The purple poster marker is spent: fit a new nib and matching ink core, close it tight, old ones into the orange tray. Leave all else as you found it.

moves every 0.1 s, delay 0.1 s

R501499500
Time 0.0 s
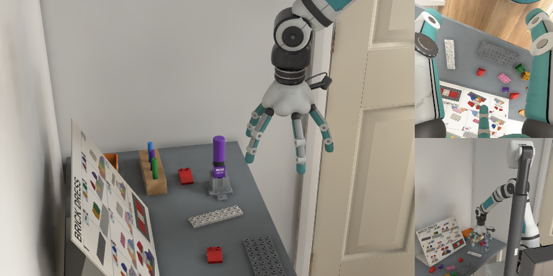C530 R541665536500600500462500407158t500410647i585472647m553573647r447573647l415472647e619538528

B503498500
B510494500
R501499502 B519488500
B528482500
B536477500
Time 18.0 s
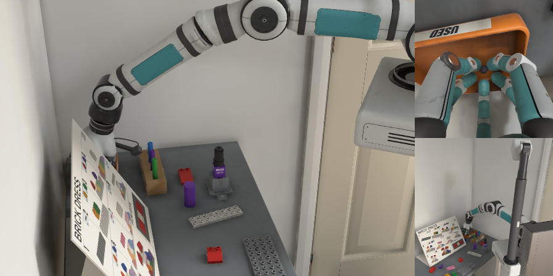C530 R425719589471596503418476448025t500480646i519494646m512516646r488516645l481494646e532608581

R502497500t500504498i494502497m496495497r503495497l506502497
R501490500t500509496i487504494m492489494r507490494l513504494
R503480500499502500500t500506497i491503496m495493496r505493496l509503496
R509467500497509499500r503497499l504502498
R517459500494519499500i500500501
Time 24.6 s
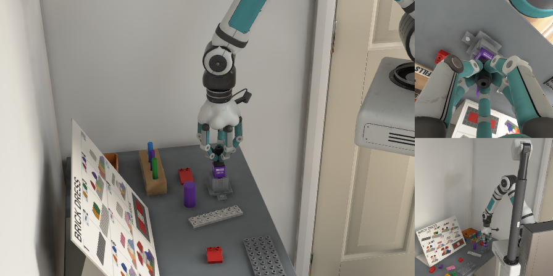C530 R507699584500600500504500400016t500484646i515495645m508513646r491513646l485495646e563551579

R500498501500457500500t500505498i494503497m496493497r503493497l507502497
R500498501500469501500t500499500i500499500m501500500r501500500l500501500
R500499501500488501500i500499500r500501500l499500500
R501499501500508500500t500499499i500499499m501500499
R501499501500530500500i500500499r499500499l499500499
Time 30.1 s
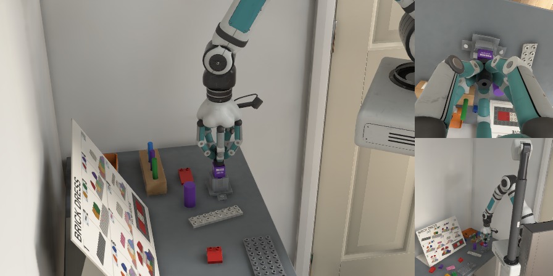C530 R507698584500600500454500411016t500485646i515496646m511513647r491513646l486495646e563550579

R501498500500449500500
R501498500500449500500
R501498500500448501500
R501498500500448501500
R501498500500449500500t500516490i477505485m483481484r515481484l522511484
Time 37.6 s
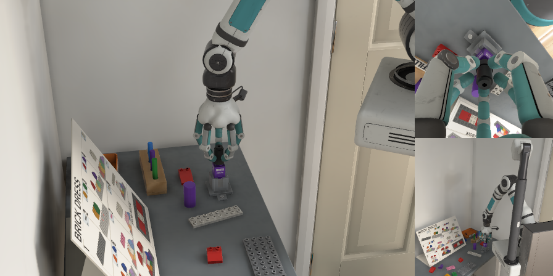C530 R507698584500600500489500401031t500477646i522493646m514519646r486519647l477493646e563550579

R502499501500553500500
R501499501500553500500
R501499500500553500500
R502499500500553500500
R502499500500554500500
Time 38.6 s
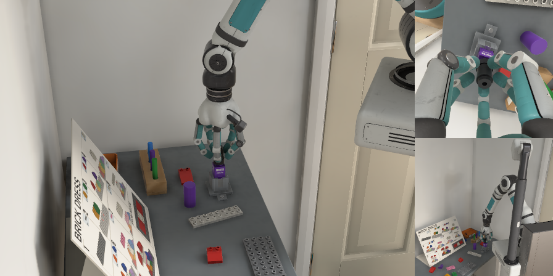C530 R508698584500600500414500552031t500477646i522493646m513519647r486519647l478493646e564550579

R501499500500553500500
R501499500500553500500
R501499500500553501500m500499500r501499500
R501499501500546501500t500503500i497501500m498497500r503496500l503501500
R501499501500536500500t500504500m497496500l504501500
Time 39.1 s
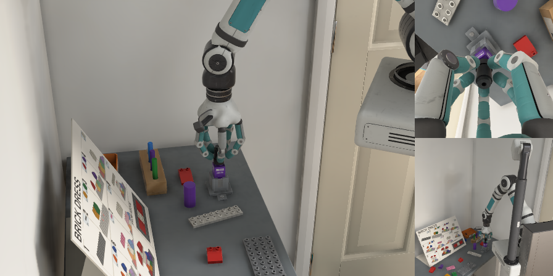C530 R507698584500600500497500600031t500477646i522493646m513518647r486519647l478493646e563550579

R501499501500522500500i496501501m497496500r503496500
Rt500504501i496502501m497496500r503495500l504502501
R502499500t500504500i496502500m497496500r503496500l504502500
R502499500500500500500t500505500i494502500m497495500l504502500
Rt500500499i498500499m499499499r500500499l506502499
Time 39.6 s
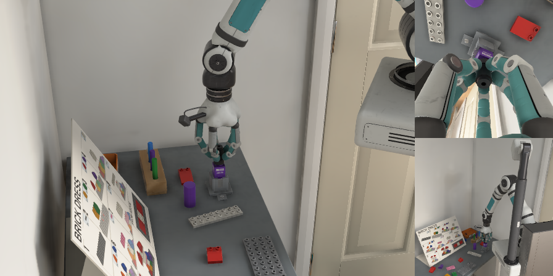C530 R507698584500600500532499595020t500482647i517494647m510514647r490514648l483494647e564550579

R501500500t500506497i491503495m494492495r506491495l508503496
R501500500499491500500t500514492i482506488m488484487r512483488l517506489
R501500500499480500500t500520488i473509481m483477480r517476481l525508481
R501499501500467500500l525508482
R501498500500455501500m485477481
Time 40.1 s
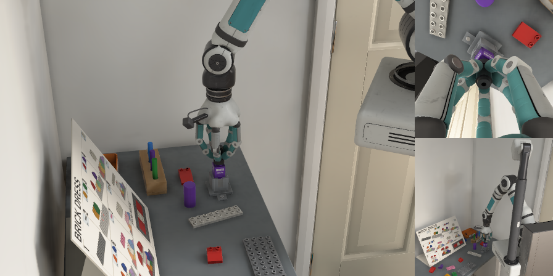C530 R507698584501600500504500600016t500484646i515495646m508513646r491513647l485495646e563550579

R502498500500449501500m485477482
R502498501500448500500l524509483
R502498501500448500500
R502498501500448500500
R502498501500448500500
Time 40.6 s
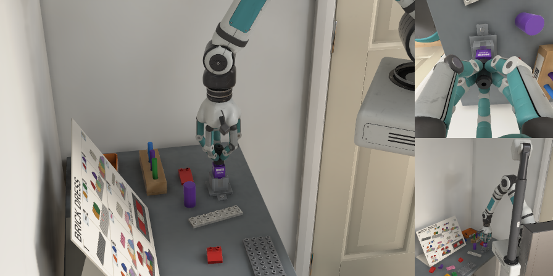C530 R507698584500600500426500567016t500484646i515495646m509513646r491513647l485495646e564550579

R501498501500448500500
R501498501500449500500
R501498501500449500500m486476481r515476481
R501498501500448500500
R501498501500448500500
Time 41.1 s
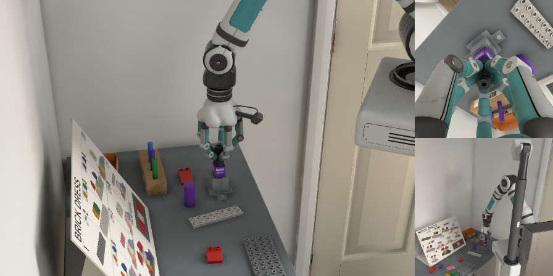C530 R507698584500600500403500477016t500484646i515495646m509513646r491513647l485495646e564550579

R501498501500448500500
R501498501500448500500
R501498501500448500500
R501498501500448500500
R501498501500448500500
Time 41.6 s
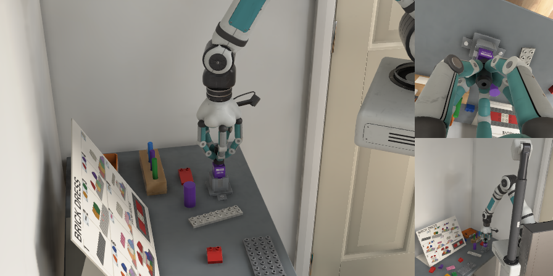C530 R507698584500600500464500407016t500484646i515495646m509513646r491513647l485495646e564550579

R501498501500448500500
R501498501500448500500
R501498501500448500500
R501498501500448501500
R501497500500448501500
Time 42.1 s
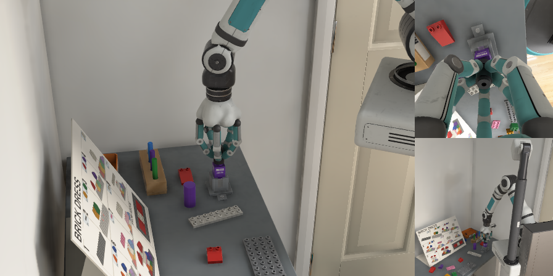C530 R507698584500600500557499418016t500484646i515495646m509513646r491513647l485495646e563550579

R501497500500455500500i475509483m487476481r514476481l524510482
R501496501500465500500
R501497501500478500500
hold
hold
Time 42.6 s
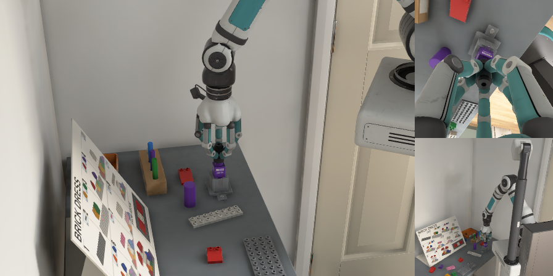C530 R507697584500600500595500469016t500484646i515495646m509513646r491513647l485495646e564550579

R501492500
R501483500
R502472502
R504469505500501500500
R506481513500504500500
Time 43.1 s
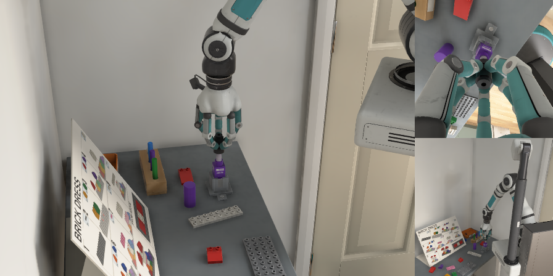C530 R507689585500600500595500468016t500484646i515495646m509513646r491513647l485495646e569546578

R509501522500507500500
R512520530500509500500
R514532534500510500500
R515538534500510500500
R514540531501509500500i476510483m487476482r513475481
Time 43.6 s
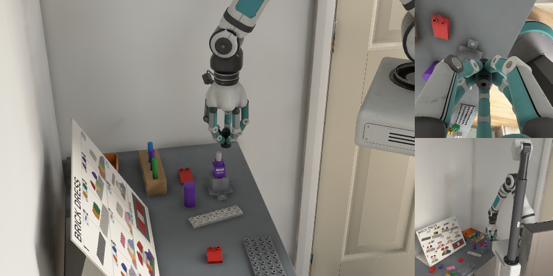C530 R513696599500600499589499455016t500484646i515495646m509513646r491513647l485495646e568547585

R510542523501507500500
R506541514500504501500
R503532506500502501500
R502520502t500514492i481508488m490481487r510481487l519507487
R501510500t500505497i493503496m496493496r504493496l507503496
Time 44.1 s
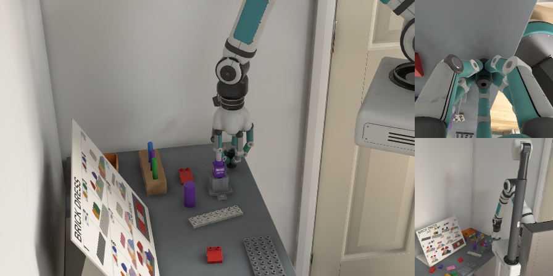C530 R516716607500600499584499446016t500483646i515495646m509513646r491513647l485495646e557560594

R501504500t500499500i501500500m500501500r500501500l499500500
hold
Rt500499500m501500500r499500500
Ri501500500m501500500r499500500l499500500
Rt500497500i503499500m502502500r498502500l498499500
Rt500493499i507498499m505506499r495506499l493498499
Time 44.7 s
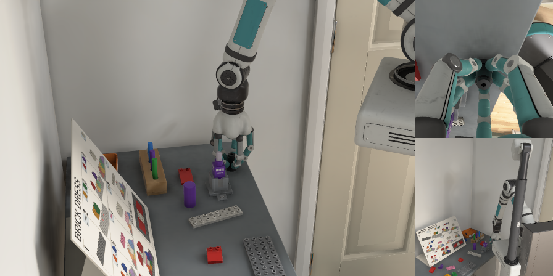C530 R516718607500600500585500447021t500481647i517494647m510515647r490515647l483495647e555562595

Rt500491500i508497500m506507499r494507499l491497500
Rt500495500i506498500m504505500r496505500l493498500
R501498500l497499501
R501491500
R501482500
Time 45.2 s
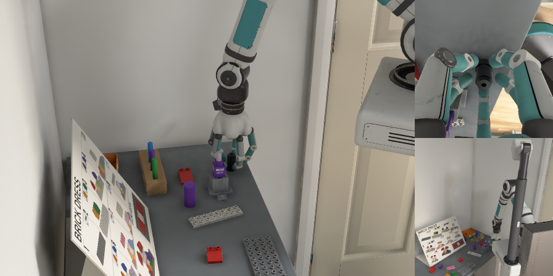C530 R516718607500600500585500447037t500473646i525492646m515521646r485521647l475492647e555562595

R501468500
R500457498500501500500t500501500i499500500m499499500r501498500l502501500
R496452488500503500500t500505500i496501500m497496500r503495500l505502500
R491454476500505500500
R487461465500507499500t500504500i496502500m497496500
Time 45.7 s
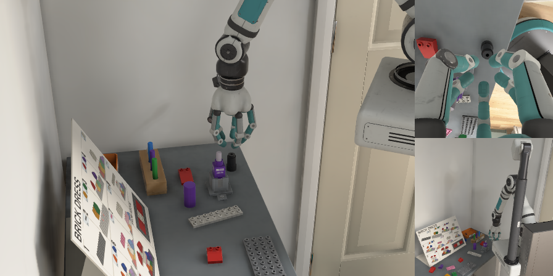C530 R515698603500600500583500444032t500476646i523492647m514519647r486519647l478493647e566550590

R485470460500509499500t500502499i496501498m497497498r503496498l505501498
R486485463500508500500t500506498i491503496m495493496r506492496l509503496
R490500471499507500500t500499500i501500500m499500500r501500500l501500500
R494516483499504500500t500502499i497501499m498497499r503497498l504501498
R498526493t500498501i503499502m502503502r498502502l497499502
